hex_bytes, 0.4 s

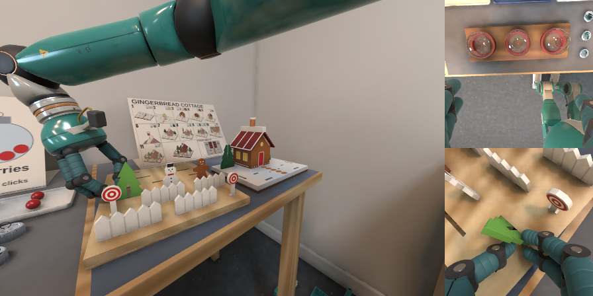R -218 128 278, 44 90 6, -20 16 -97, 6, tips 0 -12 146, 12 11 147, -12 11 147. L -416 -125 -57, 0 100 0, 83 0 56, 126, tips 0 75 145, 12 -74 147, -12 -74 147. Base. Head -34 10. Camera 171, 0 18 98, 100 0 0

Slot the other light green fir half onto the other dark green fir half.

8137F87CD800800800FFF8008537D88007C27E38007A87EE800800800800800800000800800800800800800800800800800800800800800
